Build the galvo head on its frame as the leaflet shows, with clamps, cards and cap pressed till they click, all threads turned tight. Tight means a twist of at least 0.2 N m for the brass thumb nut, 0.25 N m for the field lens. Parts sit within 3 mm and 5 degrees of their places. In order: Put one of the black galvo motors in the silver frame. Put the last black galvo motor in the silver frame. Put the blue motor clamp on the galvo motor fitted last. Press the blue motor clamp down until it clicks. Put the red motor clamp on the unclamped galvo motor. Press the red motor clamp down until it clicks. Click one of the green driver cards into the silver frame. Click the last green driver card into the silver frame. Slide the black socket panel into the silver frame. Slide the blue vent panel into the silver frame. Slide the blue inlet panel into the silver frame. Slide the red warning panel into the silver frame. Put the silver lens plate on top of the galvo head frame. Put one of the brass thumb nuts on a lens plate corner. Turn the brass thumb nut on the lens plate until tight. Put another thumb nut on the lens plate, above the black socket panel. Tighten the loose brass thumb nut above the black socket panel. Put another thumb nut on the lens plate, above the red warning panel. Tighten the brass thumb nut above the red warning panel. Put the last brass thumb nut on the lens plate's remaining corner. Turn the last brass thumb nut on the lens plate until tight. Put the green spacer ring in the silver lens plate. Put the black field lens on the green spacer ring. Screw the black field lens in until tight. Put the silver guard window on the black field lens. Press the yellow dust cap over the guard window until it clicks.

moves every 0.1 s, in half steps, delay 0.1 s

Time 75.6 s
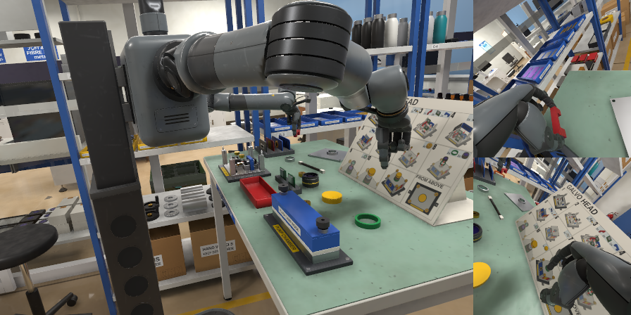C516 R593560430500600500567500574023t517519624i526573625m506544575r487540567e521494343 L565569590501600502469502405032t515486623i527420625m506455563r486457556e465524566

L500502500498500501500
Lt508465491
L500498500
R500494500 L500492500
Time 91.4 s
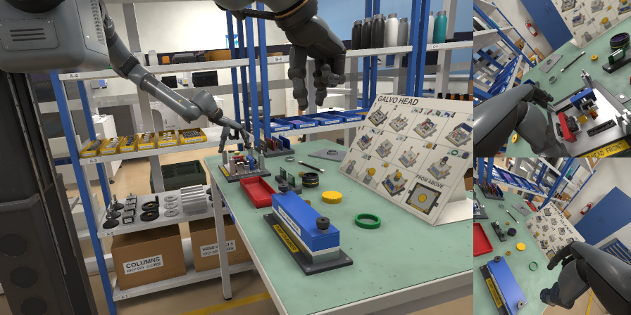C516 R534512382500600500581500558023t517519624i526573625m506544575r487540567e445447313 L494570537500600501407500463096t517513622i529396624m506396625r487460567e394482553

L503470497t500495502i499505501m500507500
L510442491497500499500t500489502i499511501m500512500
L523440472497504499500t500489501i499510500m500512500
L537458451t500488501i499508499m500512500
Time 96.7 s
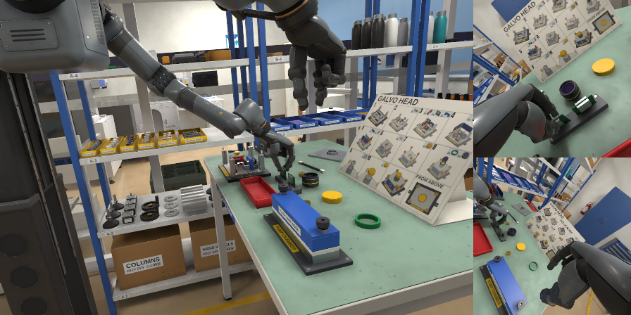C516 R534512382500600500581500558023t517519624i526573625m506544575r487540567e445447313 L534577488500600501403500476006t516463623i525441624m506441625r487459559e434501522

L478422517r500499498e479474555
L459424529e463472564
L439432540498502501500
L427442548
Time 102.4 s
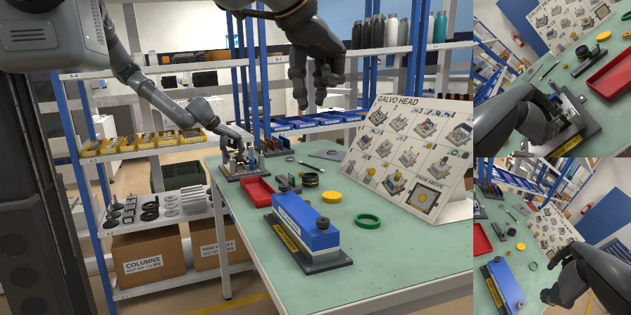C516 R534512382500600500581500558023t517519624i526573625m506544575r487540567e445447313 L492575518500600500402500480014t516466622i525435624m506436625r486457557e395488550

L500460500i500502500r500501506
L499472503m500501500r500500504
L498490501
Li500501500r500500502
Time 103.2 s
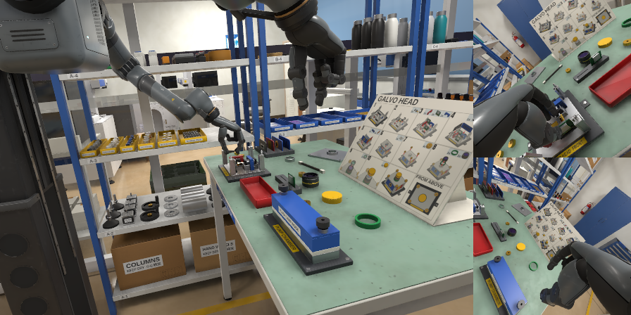C516 R534512382500600500581500558023t517519624i526573625m506544575r487540567e445447313 L492567518500600500402500479023t517473623i525433625m506433625r487460567e394484552

L534452462e536496501
L554472444
L566488429
L571496426
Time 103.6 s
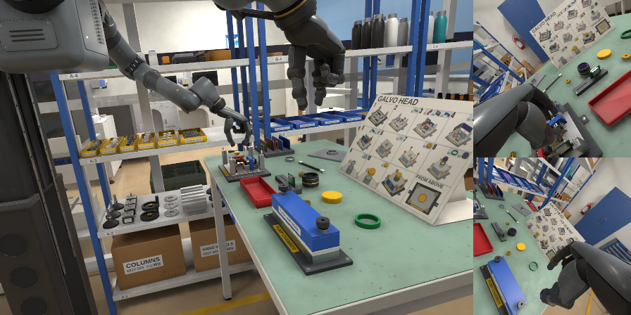C516 R534512382500600500581500558023t517519624i526573625m506544575r487540567e445447313 L500559509500600500402500479026t517475623i525432625m506432625r487460567e401484552

L571502424
L571506424
L567512427e573532440
L569518426501498497500e574526435
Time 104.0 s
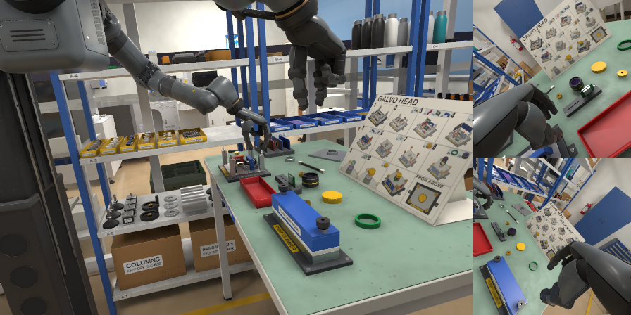C516 R534512382500600500581500558023t517519624i526573625m506544575r487540567e445447313 L516560493499600500402499479026t517475623i525432625m506432625r487460567e417494541

L567524427e570522428
L565528427e564520424
L561528433e559514425
L554526444e550508432
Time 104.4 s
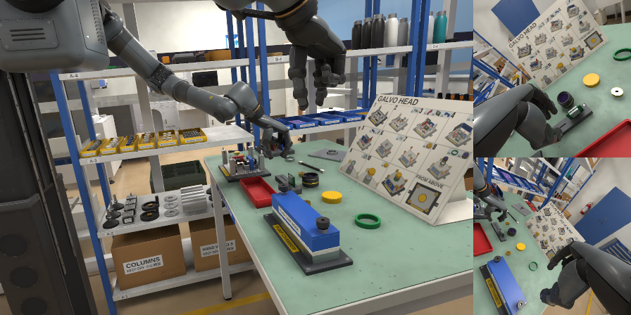C516 R534512382500600500581500558023t517519624i526573625m506544575r487540567e445447313 L529564479500600501402500478026t517475623i525432625m506432625r487460567e432498526

L538518459
L522510476
L510504491
hold
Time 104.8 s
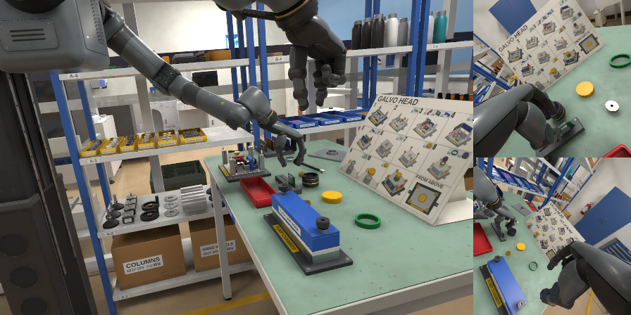C516 R534512382500600500581500558023t517519624i526573625m506544575r487540567e445447313 L538569469500600501402500478026t517475623i525432625m506432625r487460567e440499515

hold
hold
L499516504500498500500
L500532508501496502500
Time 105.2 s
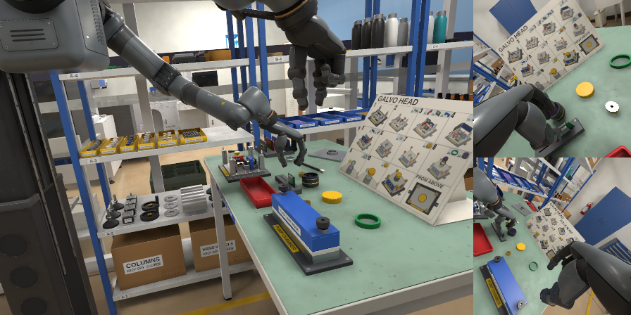C516 R534512382500600500581500558023t517519624i526573625m506544575r487540567e445447313 L538569469501600500402501478026t517475623i525432625m506432625r487460567e441500514

L499544511501496502500
L500542506
L499534504
L501522502
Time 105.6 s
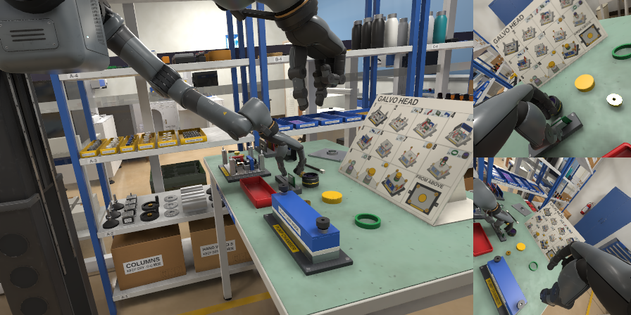C516 R534512382500600500581500558023t517519624i526573625m506544575r487540567e445447313 L538578471499600501403500476026t517475623i525432625m506432625r487460567e440501511

L500510500
hold
L500500500
hold
Lt500498501i500503500m500503500
Lt500496501i499505500m500505500
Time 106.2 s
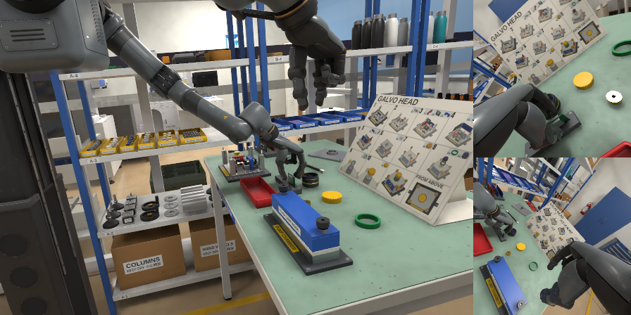C516 R534512382500600500581500558023t517519624i526573625m506544575r487540567e445447313 L538580471500600501403500476026t517475623i525432625m506432625r487460567e440502509

Li499505500m500505500
Lt500494500i499506500m500505500
Lt500494500i499506500m500505500
Lt500494500i499506500m500505500
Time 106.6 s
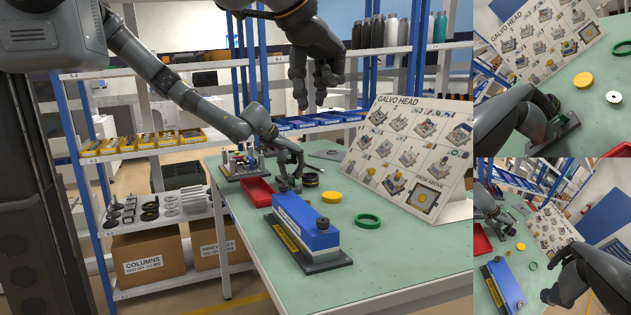C516 R534512382500600500581500558023t517519624i526573625m506544575r487540567e445447313 L538580471500600501403500476015t517469624i525438625m506438625r487460567e440502509

Lt500494500i499506500m500505500
Lt500498499i500502499m500501499
Lt501486495i499507497m500505497r500500498
Lt503475489i499512494m500511494r500500497
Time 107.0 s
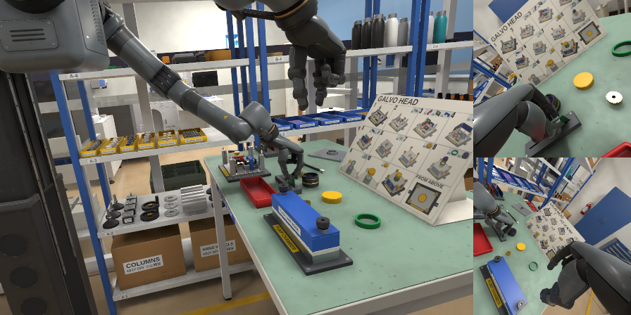C516 R534512382500600500581500558023t517519624i526573625m506544575r487540567e445447313 L538580471500600501403500476009t517467624i525441625m506441625r487460567e440502509

Lt504468485i499517493m500515493
Lr500500497
Lr500500497
Lr500500497
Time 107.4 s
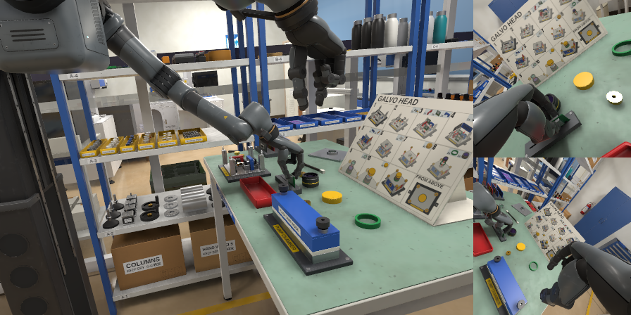C516 R534512382500600500581500558023t517519624i526573625m506544575r487540567e445447313 L538580471500600501403500476006t516464623i525441625m506441624r487460564e440502509

Lm500515492r500500497
L498496501
L498474501t505471487r500499497
L497448505e499488532
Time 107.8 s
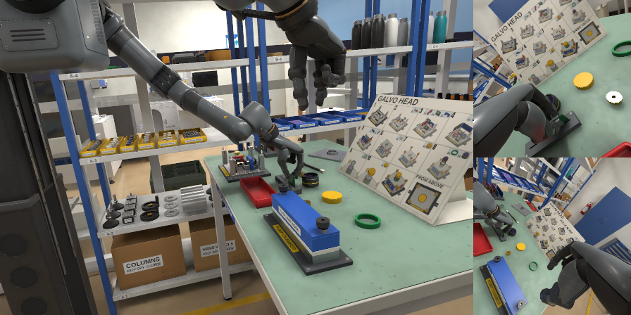C516 R534512382500600500581500558023t517519624i526573625m506544575r487540567e445447313 L538579471500600501403500476006t516464623i525441625m506441624r487460560e440502510

L491430518497500499500e492484549
L483426534r500499498e481482560
L473436556e469482570
L464450574e460480575
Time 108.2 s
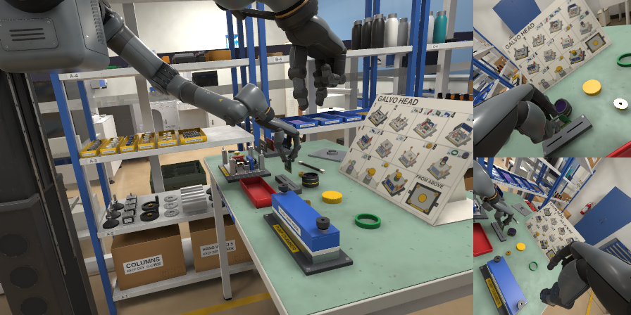C516 R534512382500600500581500558023t517519624i526573625m506544575r487540567e445447313 L535564476501600500403501476006t516464623i525441625m506441624r487459557e438499519

L461458585
L460460588500502500500
L460464588
L458470588
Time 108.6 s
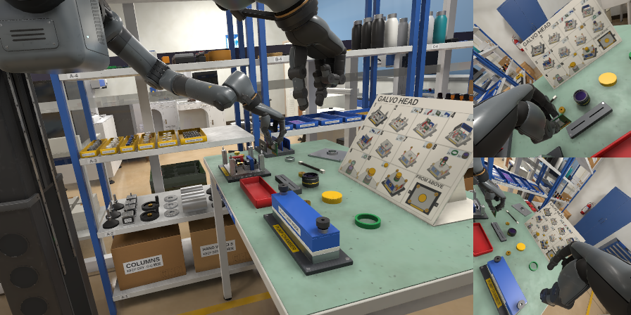C516 R534512382500600500581500558023t517519624i526573625m506544575r487540567e445447313 L527555494501600500403501477006t516464623i525441625m506441624r487458556e428494535

L456476589e446456561
L458480593
L458484593500502500500
L457490591
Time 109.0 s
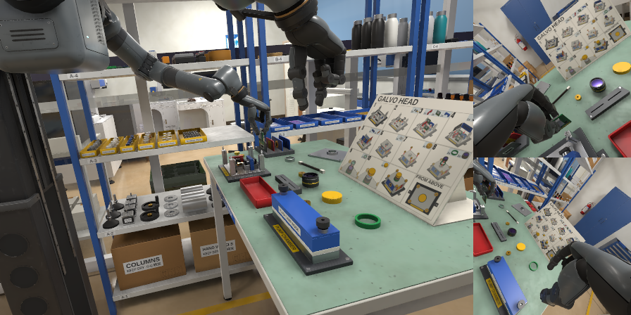C516 R534512382500600500581500558023t517519624i526573625m506544575r487540567e445447313 L518550514501600500403501477006t516464623i525441625m506441624r487458556e415486548

L458496588
L461504583
L470528564500500500500
L480552544e484502501
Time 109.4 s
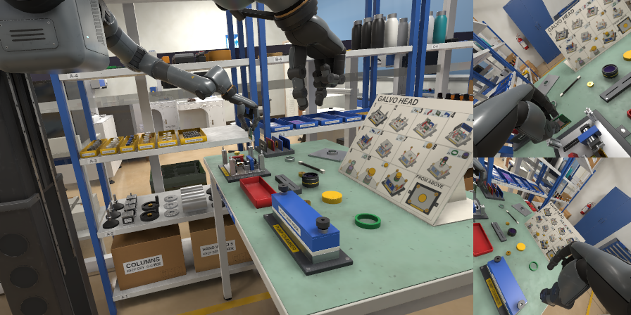C516 R534512382500600500581500558023t517519624i526573625m506544575r487540567e445447313 L509550532501600500402501478006t516464623i525441625m506441624r487458556e403476555

L492570521
L500574506
L499560498
L499538498
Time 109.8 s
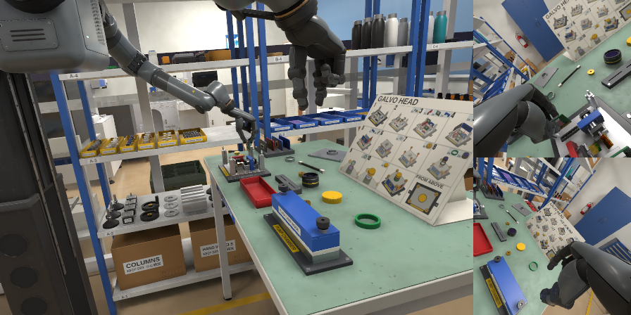C516 R534512382500600500581500558023t517519624i526573625m506544575r487540567e445447313 L507565536501600500402501478006t516464623i525441625m506441624r487458556e402481553

L497518499
hold
L500498500499500498500
hold
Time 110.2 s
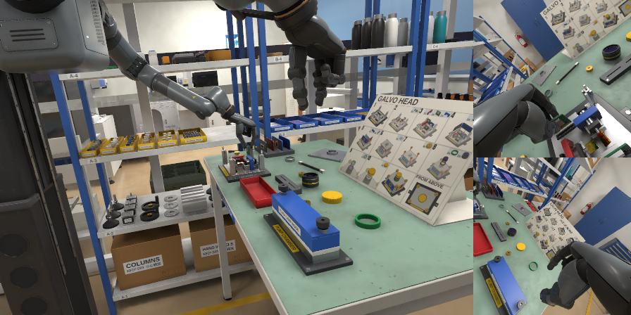C516 R534512382500600500581500558023t517519624i526573625m506544575r487540567e445447313 L507568536501600500402501478006t516464623i525441625m506441624r487458556e402484552

L500500500
hold
L499508504
L500516506501500502500
L500526508
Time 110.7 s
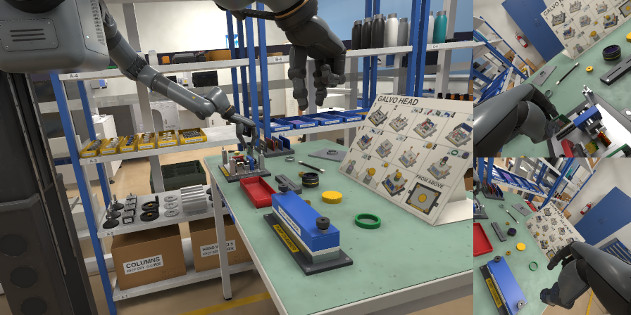C516 R534512382500600500581500558023t517519624i526573625m506544575r487540567e445447313 L507569536502600499402502478006t516464623i525441625m506441624r487458556e402485551

L502530506501500502500
L501526504
L501516502
L498508501i499518492r500499500
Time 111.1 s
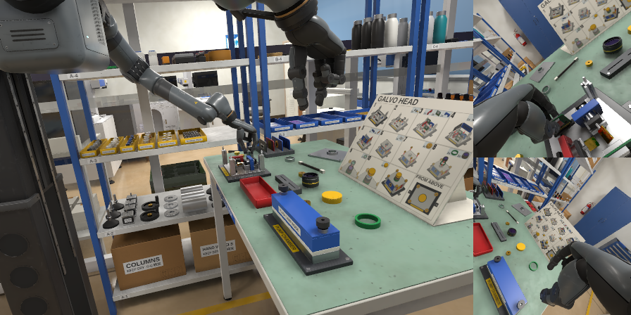C516 R534512382500600500581500558023t517519624i526573625m506544575r487540567e445447313 L507574537500600500402500478006t516464623i525442625m506442624r487458556e403487549

hold
hold
hold
L498498501
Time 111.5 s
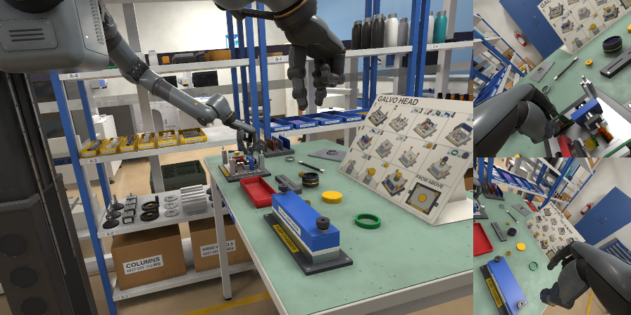C516 R534512382500600500581500558023t517519624i526573625m506544575r487540567e445447313 L507575537501600500402501478006t516464623i525442625m506442624r486457556e404488549

L498492501
L500486500
L500484500
hold
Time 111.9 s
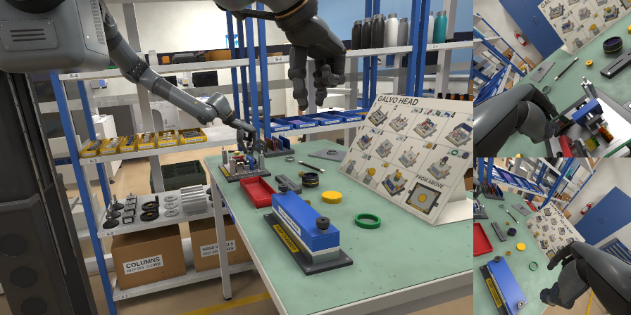C516 R534512382500600500581500558023t517519624i526573625m506544575r487540567e445447313 L507574538500600500402500478006t516464623i525442625m506442624r486457556e403487550

hold
hold
L500506500503496497500
L498512501505494494500
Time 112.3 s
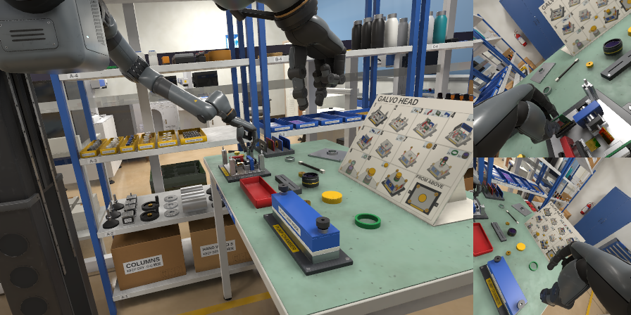C516 R534512382500600500581500558023t517519624i526573625m506544575r487540567e445447313 L507572537500600500402500478006t516464623i525442625m506442624r486457556e403486550

L496516499503494495500
L498514501
L499510498
hold
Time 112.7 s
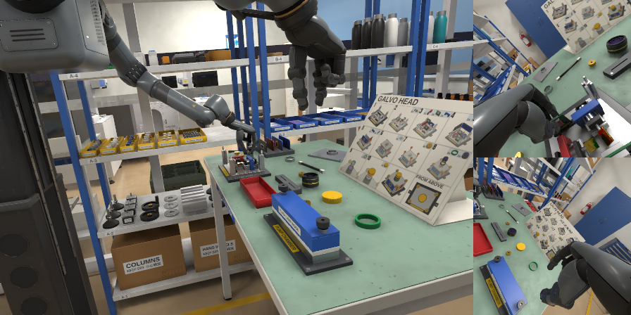C516 R534512382500600500581500558023t517519624i526573625m506544575r487540567e445447313 L507575537504600502403504475006t516464623i525442625m506442624r486457556e401490548

hold
L501500502
L500492500e503486510
L500488500e503484510
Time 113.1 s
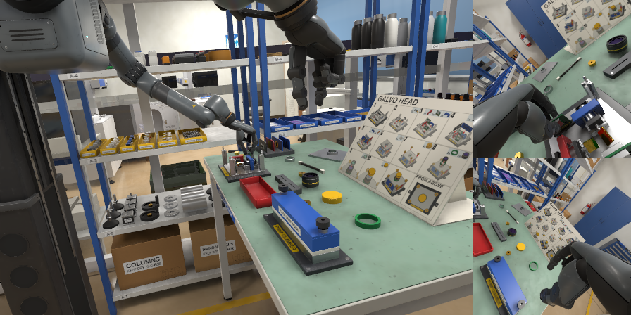C516 R534512382500600500581500558023t517519624i526573625m506544575r487540567e445447313 L507575537504600502403504475006t516464623i525442625m506442624r486457556e401490548

L501484502e500490506
hold
hold
L500498500
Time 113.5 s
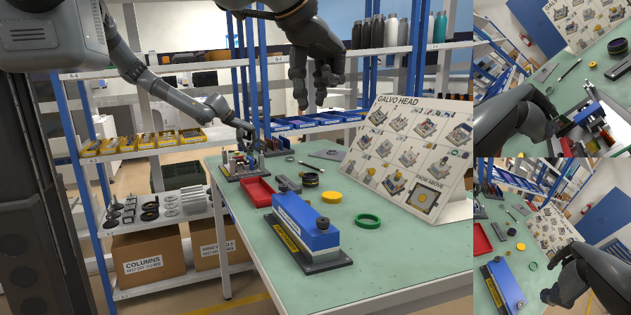C516 R534512382500600500581500558023t517519624i526573625m506544575r487540567e445447313 L507572538503600502403504475006t516464623i525442625m506442624r486457556e401488549

hold
hold
hold
L499506498503500497500t506471487
L497512499506498494500
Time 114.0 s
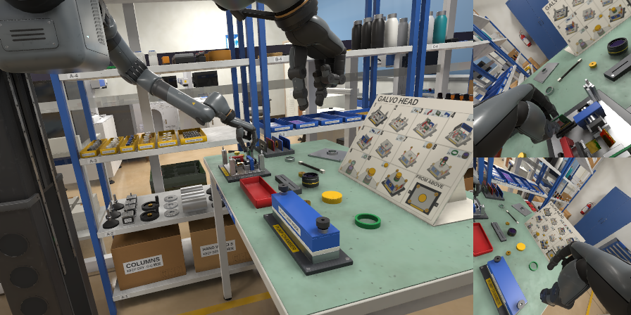C516 R534512382500600500581500558023t517519624i526573625m506544575r487540567e445447313 L507572538503600502403504475006t516464623i525442625m506442624r486457556e401488549

L497516499505498494500
L499516498
L500510500
hold
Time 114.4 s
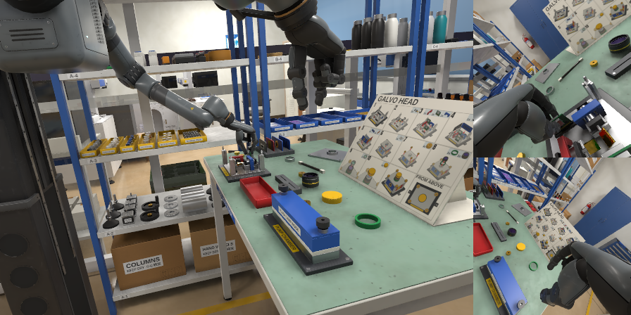C516 R534512382500600500581500558023t517519624i526573625m506544575r487540567e445447313 L507574537507600505404508474006t517464623i525442625m506442624r486457556e400491547

hold
hold
L500514500t507459476i498525488m500521488
L500520500t509453469i498528485m500524485
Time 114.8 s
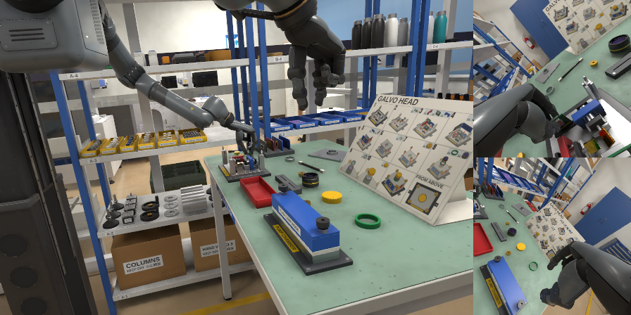C516 R534512382500600500581500558023t517519624i526573625m506544575r487540567e445447313 L507575537507600505404508474006t517464623i525442625m506442624r486457556e400491547

L498524501t509452468i498530484m500525484
L498530501
L498536501t509452467i498529485m500525485
L496540501
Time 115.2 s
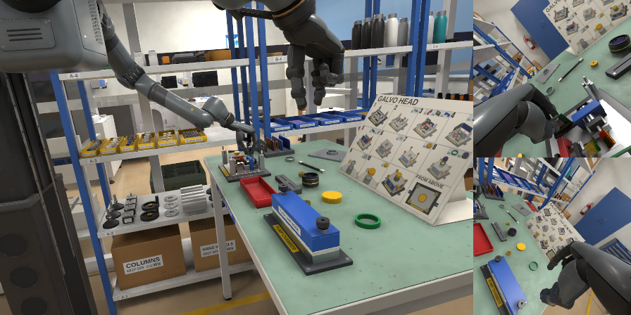C516 R533512382500600500581500558023t517519624i526573625m506544575r487540567e445447313 L507575537508600505404509474004t516463623i525442624m506442624r486457556e400492546

hold
hold
L494540500
hold
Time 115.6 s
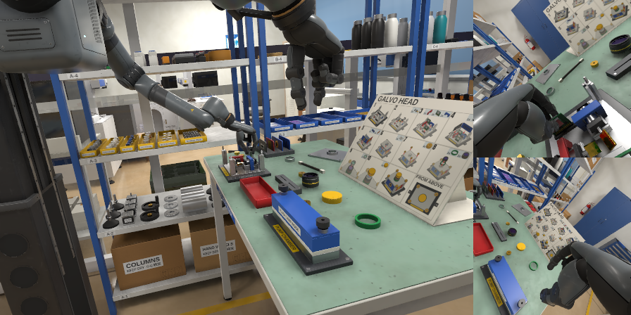C516 R533512381500600500581500558023t517519624i526573625m506544575r487540567e445447313 L508575537509599506404510474004t515461622i525441625m506441624r486457556e401493546

hold
L492532500
L492522500
L494510500
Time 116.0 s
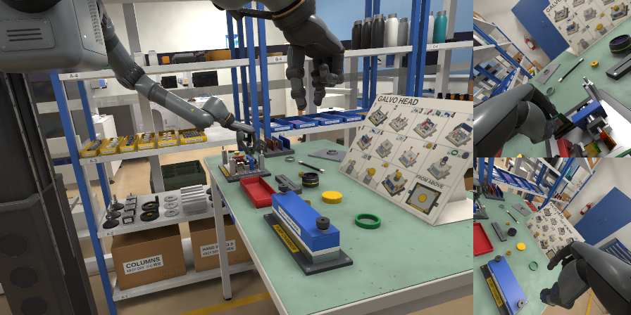C516 R533512381500600500581500558023t517519624i526573625m506544575r487540567e445447313 L508575537508599506404509474004t515461622i525440625m506440625r486457556e401493546

L494498500
L494490500
L498482501
L499486498
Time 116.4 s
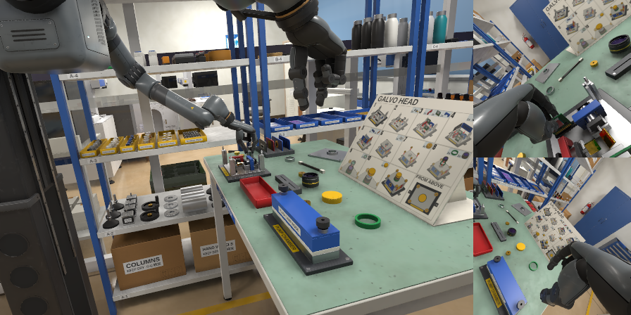C516 R534512382500600500581500558023t517519624i526573625m506544575r487540567e445447313 L507574538507600505404508474004t515461622i525441625m506440625r486457556e400491547

L499494498
hold
hold
hold
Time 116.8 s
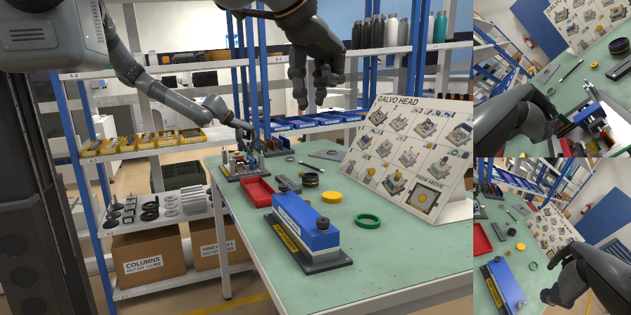C516 R534512382500600500581500558023t517519624i526573625m506544575r487540567e445447313 L507572537507600505404508474004t515461622i525441625m506440625r486457556e399490548

hold
L497504499503498489500
L495510497504496480500e468532477
L491520499
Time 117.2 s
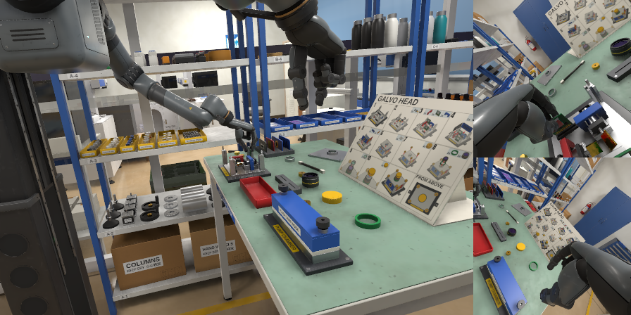C516 R534512382500600500581500558023t517519624i526573625m506544575r487540567e445447313 L507573537512599506405513473004t515461622i525441625m506440625r486457556e398492547

L496520499500500494500
hold
L498508501
hold
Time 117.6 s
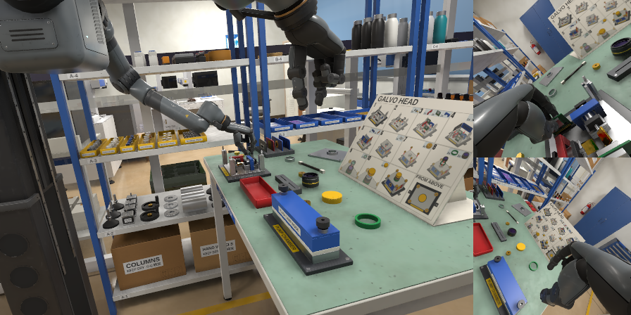C516 R534512382500600500581500558023t517519624i526573625m506544575r487540567e445447313 L506575537517598507405518473004t515461622i525441625m506440625r486457556e395496543

hold
L500512500t511454468m500528483
L500516500
L498522501
L499528503
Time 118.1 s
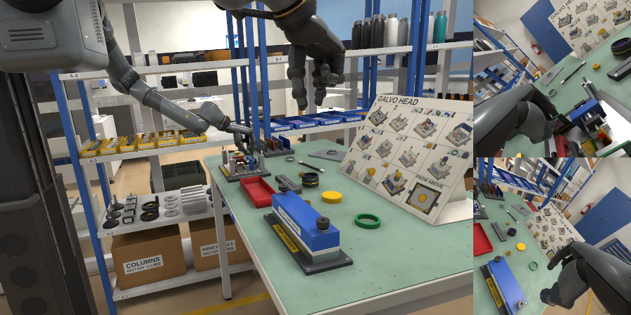C516 R533512382500600500581500558023t517519624i526573625m506544575r487540567e445447313 L506576537517598507405518473004t515461622i525441625m506440625r486457556e395496543

L499530503
L499532503
L501528502
hold
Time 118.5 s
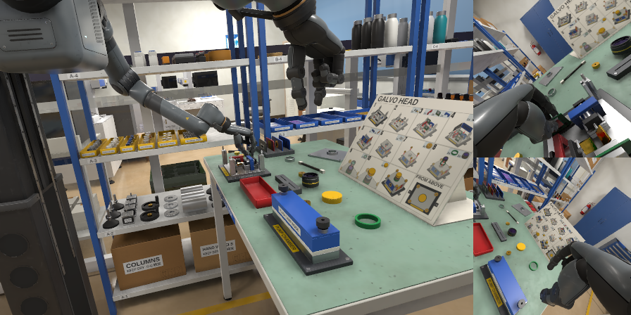C516 R533512382500600500581500558023t517519624i526573625m506544575r487540567e445447313 L506577537517598507405519473004t515461622i525441625m506440625r486457556e395497542

hold
hold
L498518501
L498510501
L499502503
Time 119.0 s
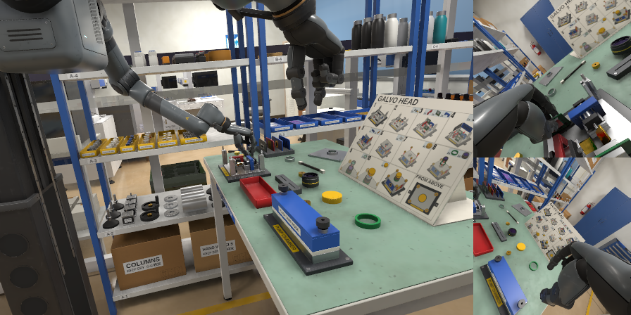C516 R533512382500600500581500558023t517519624i526573625m506544575r487540567e445447313 L506577537517598507406519473004t515461622i525441625m506440625r486457556e395497542

L498494501
L498492501
hold
hold
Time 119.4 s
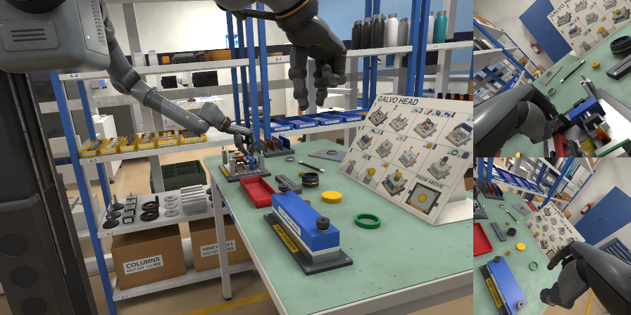C516 R534512382500600500581500558023t517519624i526573625m506544575r487540567e445447313 L506577537516598507405517473004t515461622i525441625m506440625r486457556e395497543

L500494500t507463479i498523489m500522488
L500496500t502486495i499508497m500508497
Lt500501500i500499500m500499500
L500494500i500499500m500499500
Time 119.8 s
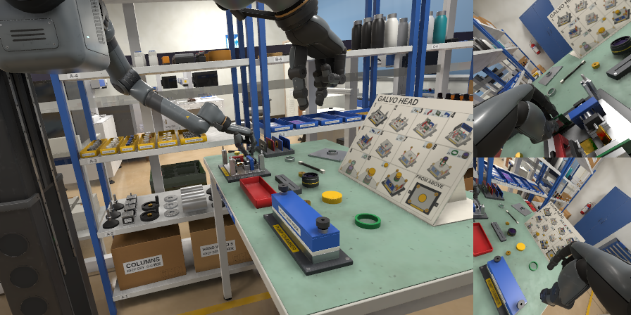C516 R534512382500600500581500558023t517519624i526573625m506544575r487540567e445447313 L506577537516598507405517473006t515463622i525440625m506439626r486457556e395497543

Lt500501500i500498500m500498500
L498496501t500501499i500498499m500498499
L498492501t500505499i500495499m500495499r500501502
L498484501t501507500m500496499r500501505
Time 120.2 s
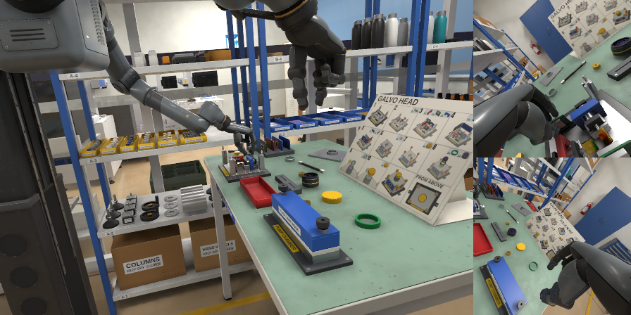C516 R534512382500600500581500558023t517519624i526573625m506544575r487540567e445447313 L506575537516598507405518473011t515465622i525438625m506437625r486457556e395496543

L497470499t501506501i500498500m500499500r500502506
L499460498t501503501m500501500r500502506
L500472500t501501501r500501505
L500490500r500500504
